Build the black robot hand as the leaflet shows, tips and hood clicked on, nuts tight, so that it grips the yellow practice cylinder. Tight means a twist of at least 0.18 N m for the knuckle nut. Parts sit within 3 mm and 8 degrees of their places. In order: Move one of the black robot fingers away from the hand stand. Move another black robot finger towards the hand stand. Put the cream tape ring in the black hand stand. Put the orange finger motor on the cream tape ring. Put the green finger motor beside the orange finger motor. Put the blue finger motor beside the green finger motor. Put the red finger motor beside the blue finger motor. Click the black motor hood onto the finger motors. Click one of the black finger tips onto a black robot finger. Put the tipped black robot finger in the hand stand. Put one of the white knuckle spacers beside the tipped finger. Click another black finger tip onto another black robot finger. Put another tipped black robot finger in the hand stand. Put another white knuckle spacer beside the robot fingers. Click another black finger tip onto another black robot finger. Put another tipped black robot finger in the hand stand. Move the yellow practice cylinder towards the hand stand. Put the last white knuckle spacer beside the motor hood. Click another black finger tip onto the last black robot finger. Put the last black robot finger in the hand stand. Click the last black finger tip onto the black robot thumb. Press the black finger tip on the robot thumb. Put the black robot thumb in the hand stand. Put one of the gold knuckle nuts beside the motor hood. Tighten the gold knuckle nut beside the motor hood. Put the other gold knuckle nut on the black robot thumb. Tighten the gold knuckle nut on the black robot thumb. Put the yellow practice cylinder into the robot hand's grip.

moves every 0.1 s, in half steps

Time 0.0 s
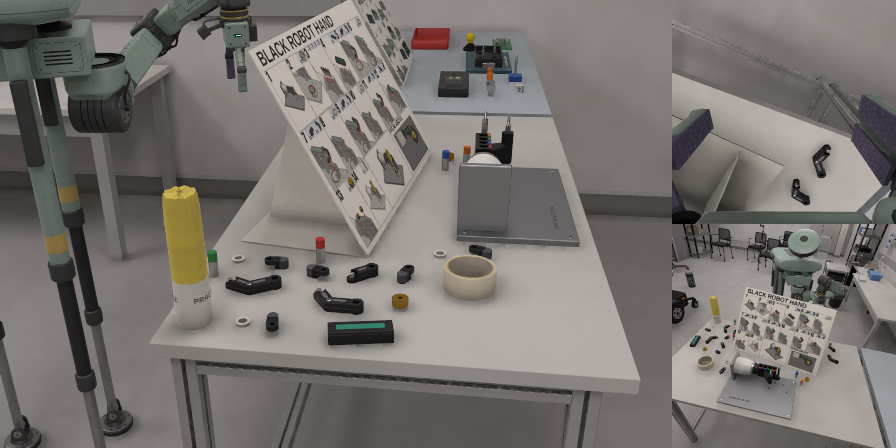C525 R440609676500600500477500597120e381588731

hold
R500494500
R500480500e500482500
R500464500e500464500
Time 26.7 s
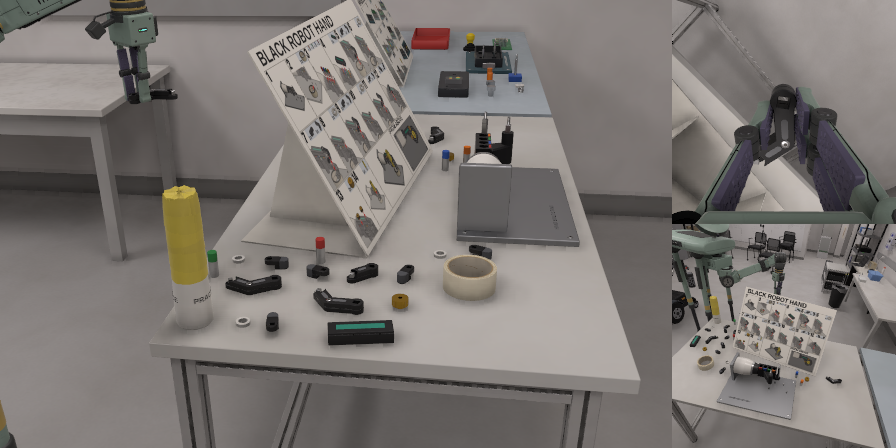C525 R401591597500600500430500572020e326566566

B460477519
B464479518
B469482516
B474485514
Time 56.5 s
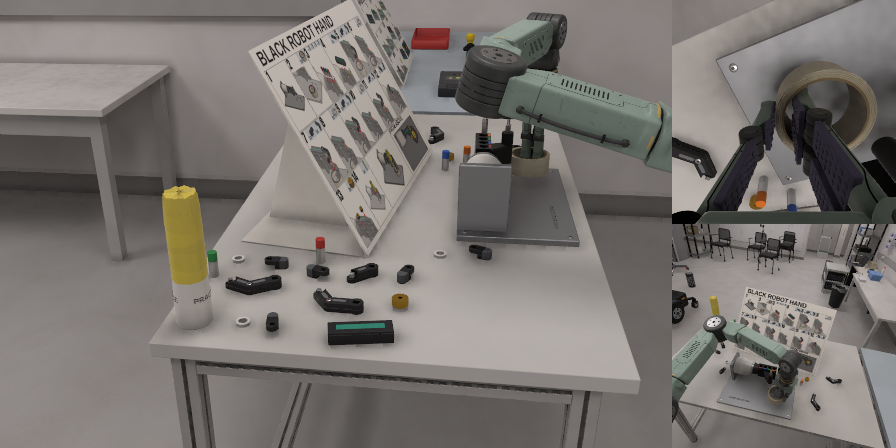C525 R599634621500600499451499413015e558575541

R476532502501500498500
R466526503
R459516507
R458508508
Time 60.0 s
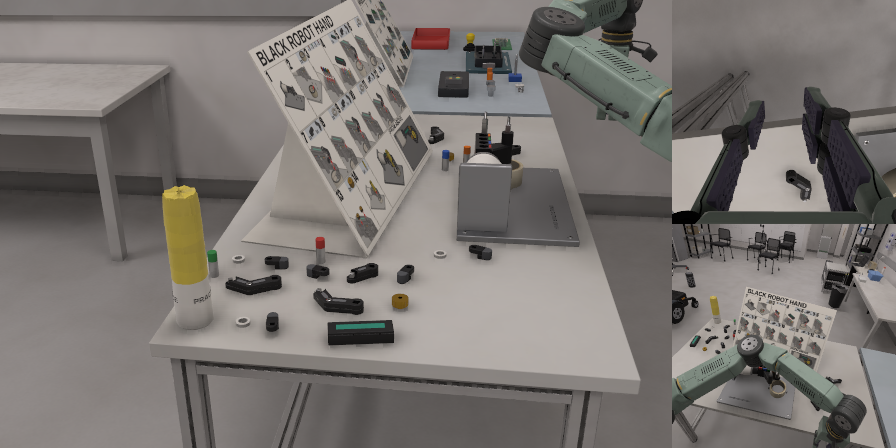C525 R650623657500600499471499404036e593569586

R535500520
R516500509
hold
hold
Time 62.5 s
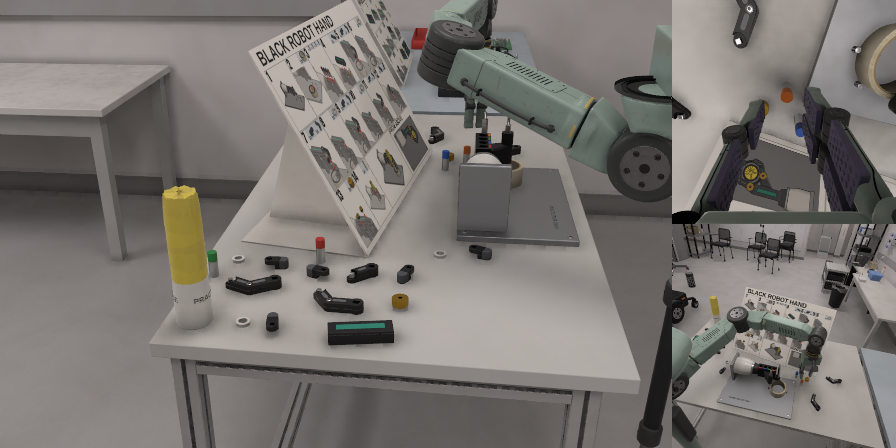C525 R571623648500600500509500400036e545569562

R491538495500498500500
R493548496
R495552497
R497550498
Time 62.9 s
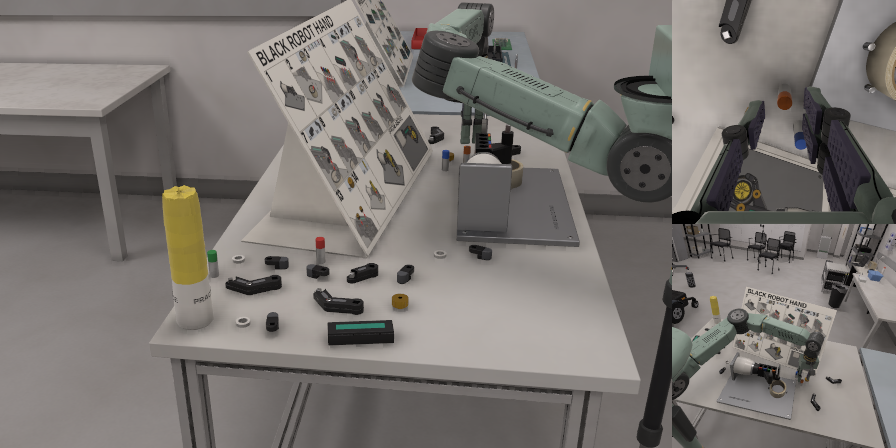C525 R569633647500600500510500400036e542574561

R498538499
R498524499
R500510500
hold
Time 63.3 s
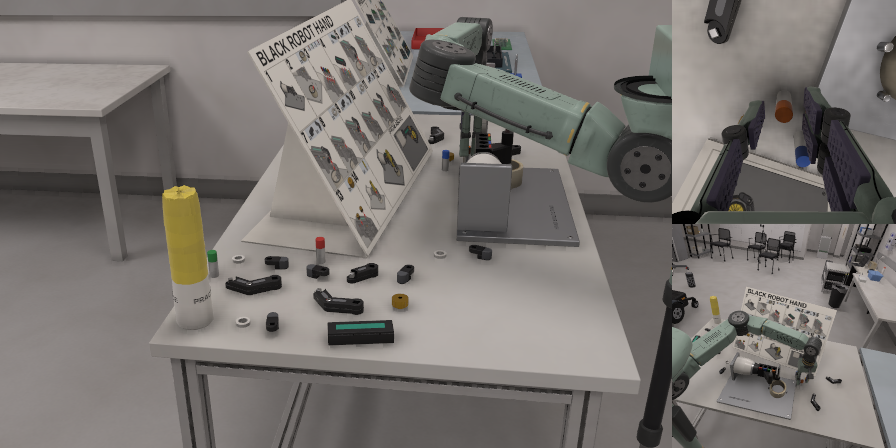C525 R569639647500600500510500400036e541577561

hold
R500500500500500500464
hold
hold
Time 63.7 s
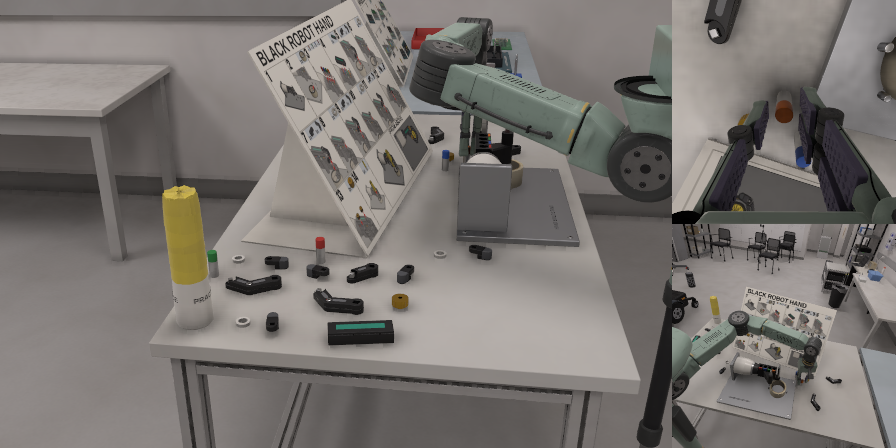C525 R569639647500600500510500400025e542577561

hold
hold
hold
hold
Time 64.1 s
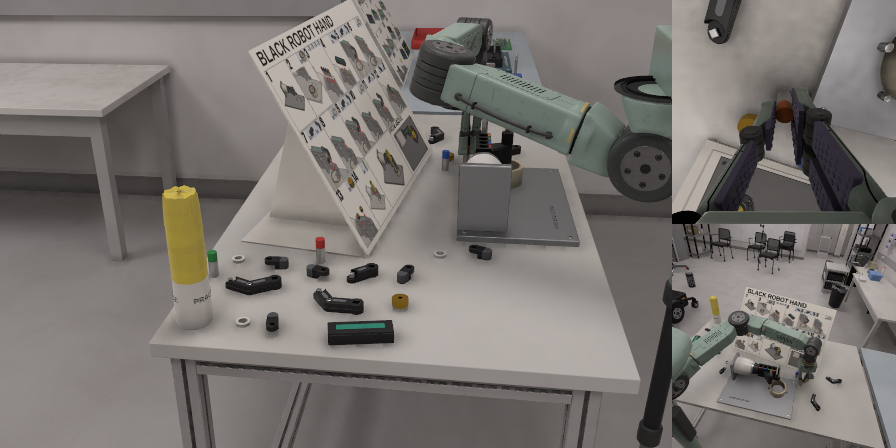C525 R569639647500600500510500400014e542577561

hold
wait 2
R500490500
R500478500500498500500
R498462496500496500500
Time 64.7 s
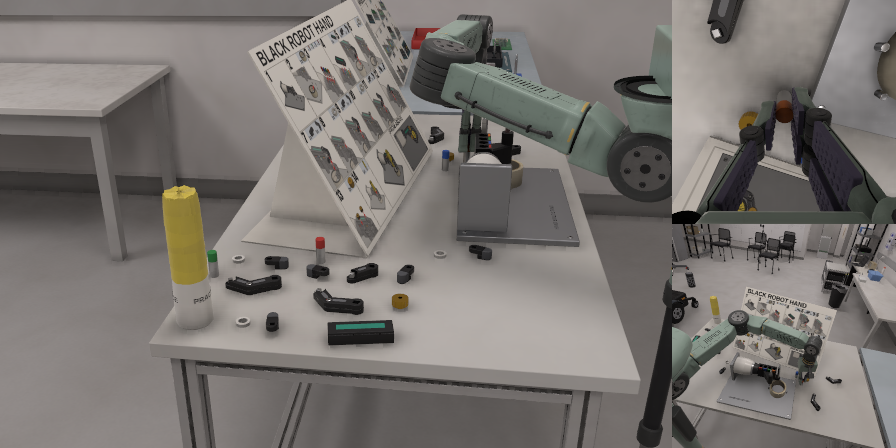C525 R569637647500600500511500401014e542575561

R492448491500494500500
R481432477500486500500
R471422462500478500500
R456418444500468500500
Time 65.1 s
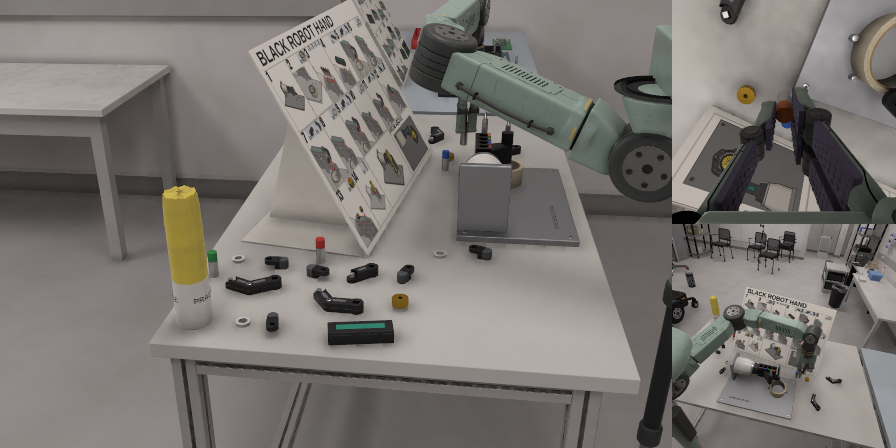C525 R565623642499600501521501402014e541568555

R448420433498462499500
R445420427498456499500
R446422425498454499500e481476429
R461434427498454499500e482486434
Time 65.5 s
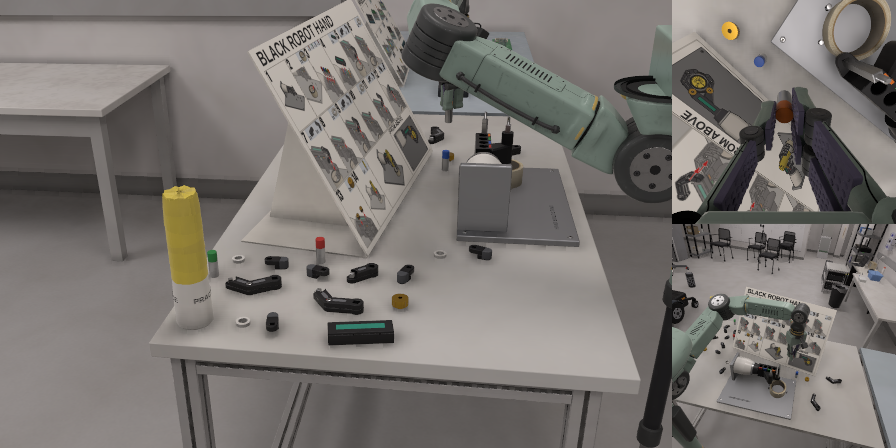C525 R554605627500600501550501413014e536560539

R482450432498454499500
R519474439497454501500e495480449
R553494445498456499500e490500464
R570512455498462499500e492506477
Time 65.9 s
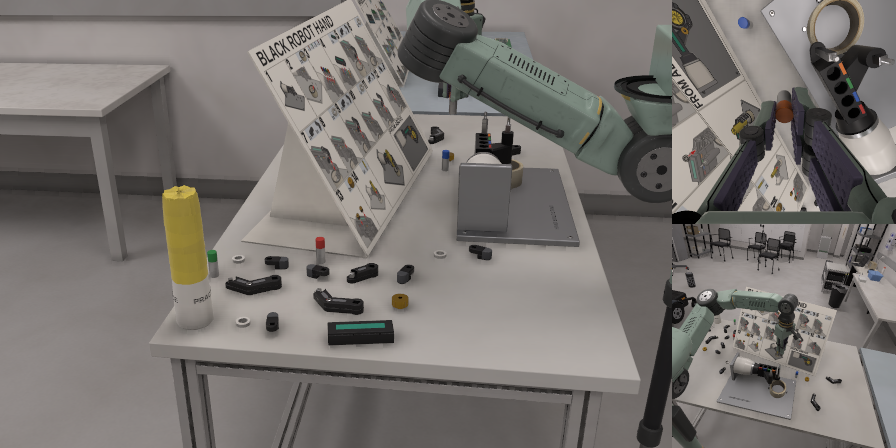C525 R557599613499600501576501435014e534557528

R573522466498466499500e493512492
R559520478498476499500e491522504
R538512487499486497500e492518507
R517506494499492497500
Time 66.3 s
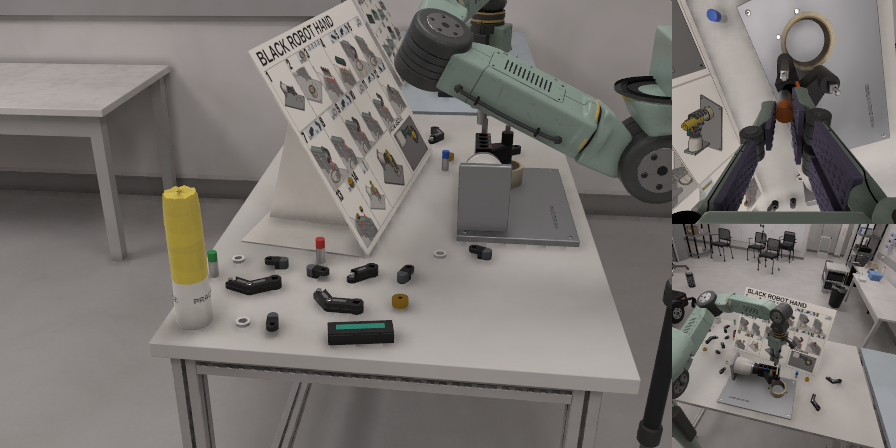C525 R568602608499600500586501450014e533560527

R505502499
hold
hold
R500504500
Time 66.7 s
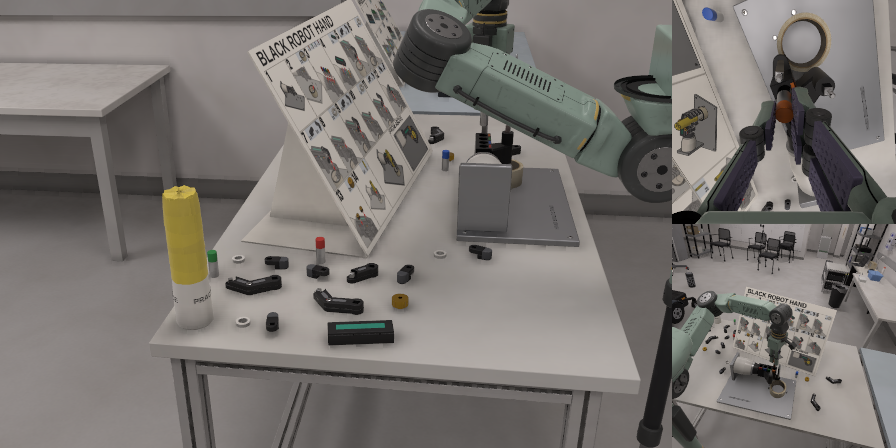C525 R569603608500600500588500452014e533560527

R501508498
R499518497
R499526497502500501500
R500532500
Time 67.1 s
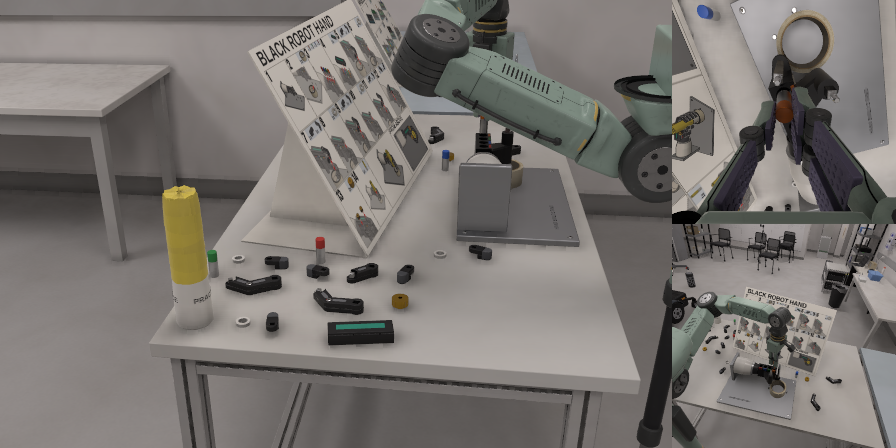C525 R569607607500600501587501452014e532561527

R500532500
R500532500
R500530500
R500524500
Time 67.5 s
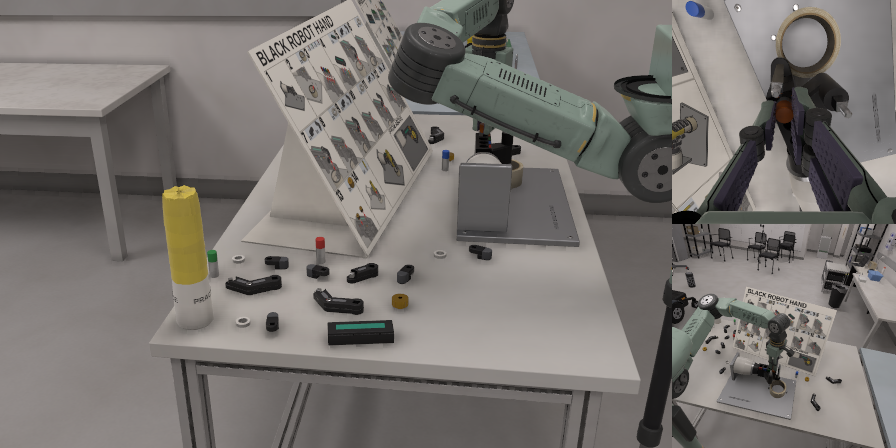C525 R569614607500600501588500452014e531564526

R500514500
hold
hold
R500500500500500500514
R500500500500500500510
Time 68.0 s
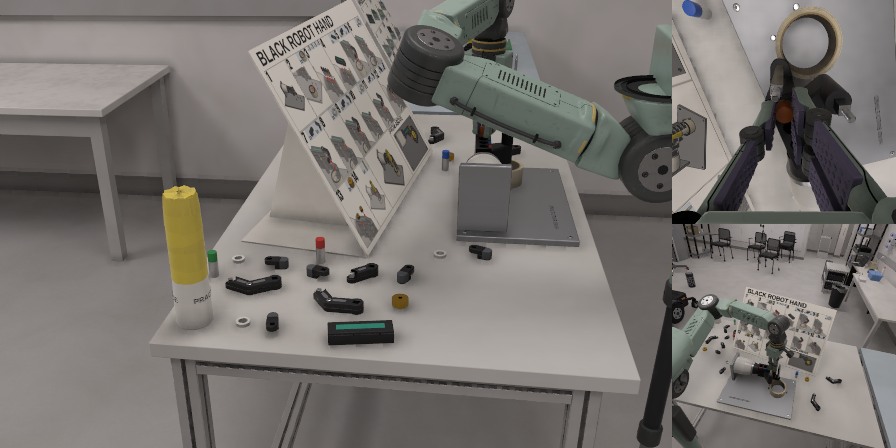C525 R569615607500600501588501452014e530565526

hold
hold
hold
hold
R500492500
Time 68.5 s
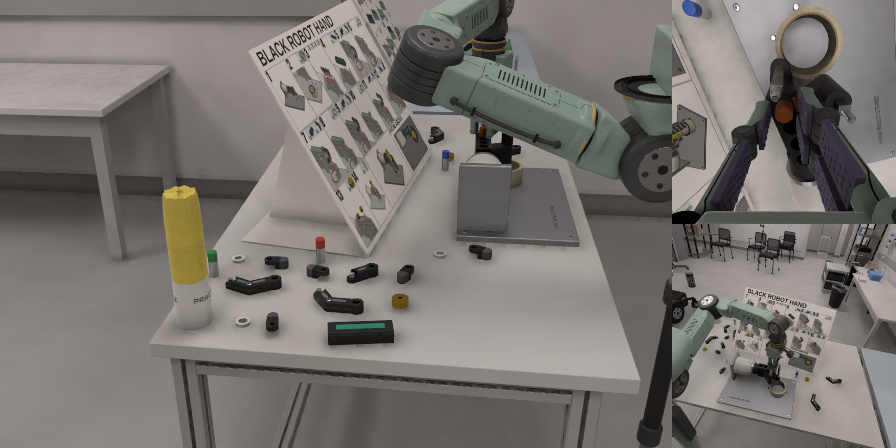C525 R569615607500600501588501452024e530565526

R498480499
R496464495
R492452491500500500512
R477448475
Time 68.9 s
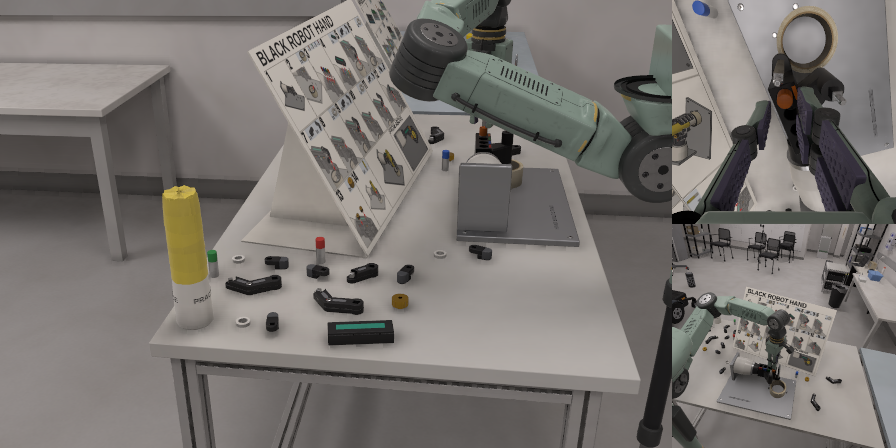C525 R569609607500600501587501451024e531562525

R458452457499502502500
R438462436498504499500
R422474423498504499500
R412480412
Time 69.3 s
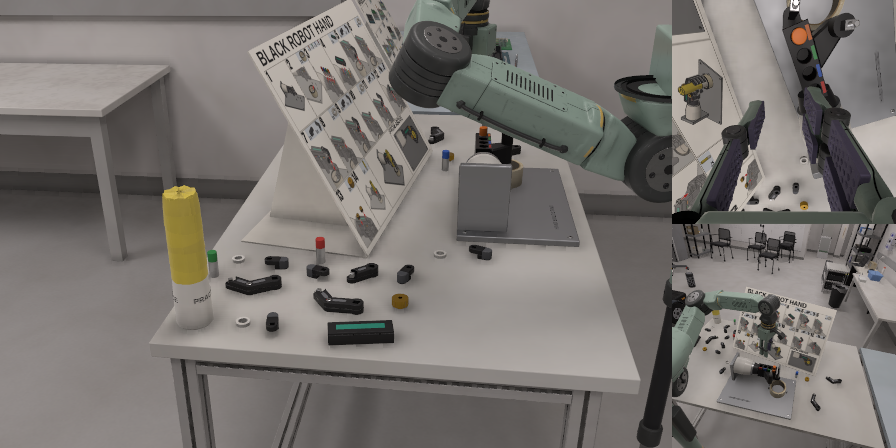C525 R556599594500600501586500450036e530562510

R411482410499504502500
R413484411e515500398
R411484410500504500500e522496406
R411482410498504499500e530488411
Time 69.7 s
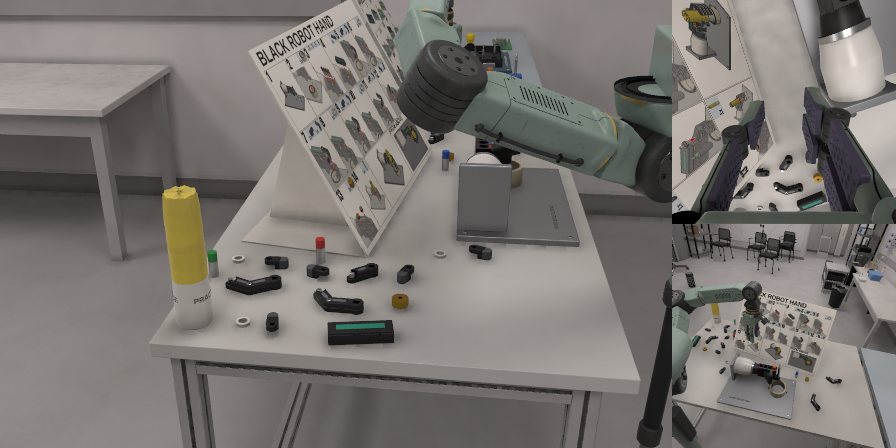C525 R537595574500600501585501447036e532564488

R410482409497504501500e533488420
R411482410499504502500e528498431
R412484412e533490438
R409484410499504502500e533488447
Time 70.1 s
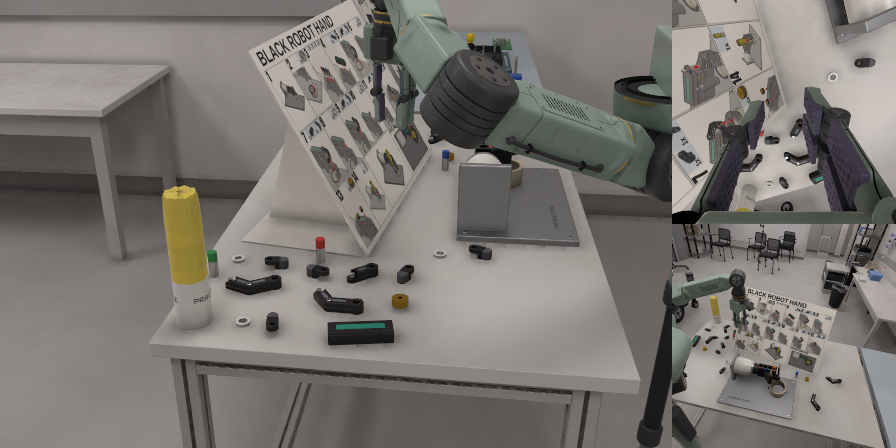C525 R520592557500600501584501445036e539563472

R410482409
R411482410497504501500e518500469
R413488415e522482478
R408498424499504502500e513488489
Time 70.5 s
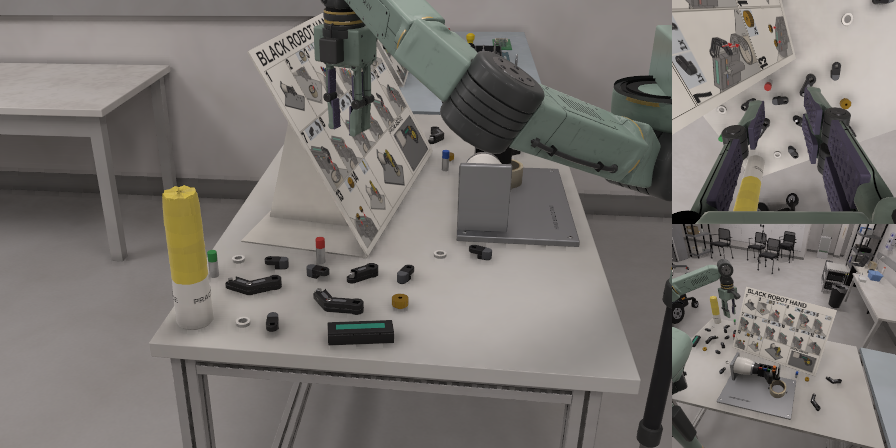C525 R501588537500600501582500443036e544561465

R408512440
R403536460499504502500
R402558478499504502500
R404572491499504502500
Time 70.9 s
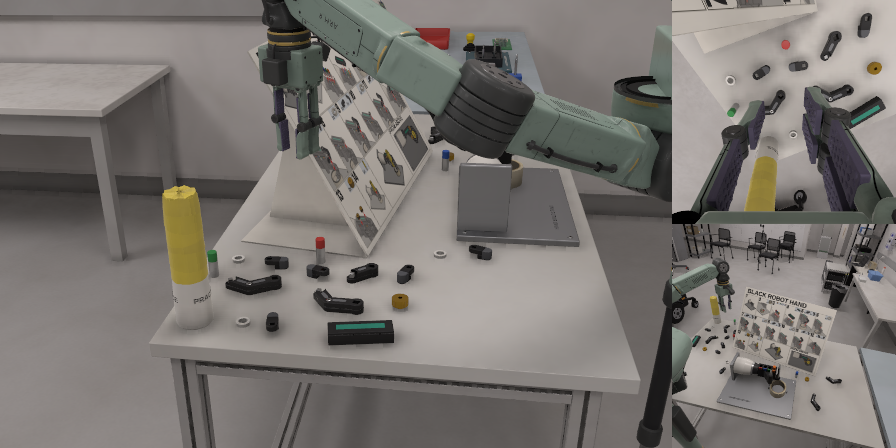C525 R478595525501600501580500440036e541565467

R400580498
R401582503498504503500
R403582504
R410574504501504503500
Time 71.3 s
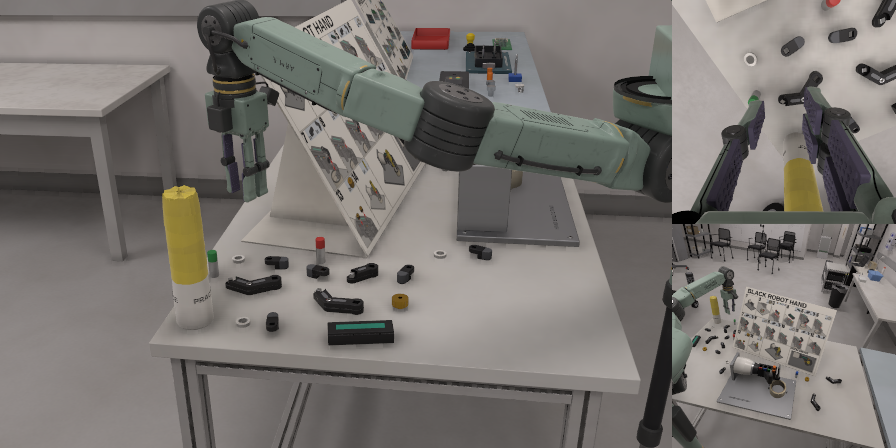C525 R457612523501600500579499438036e532574479

R425562503
R449544505
R467528504498502503500
R484512504
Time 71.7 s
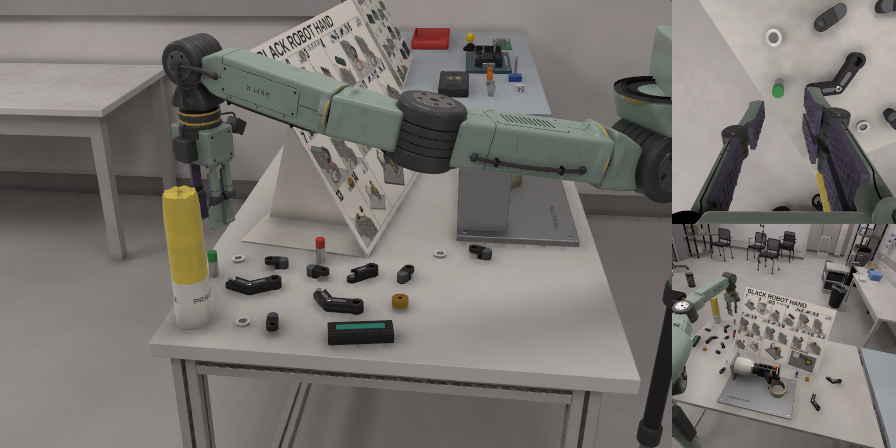C525 R445622523501600501578500437036e527579491

hold
hold
hold
hold
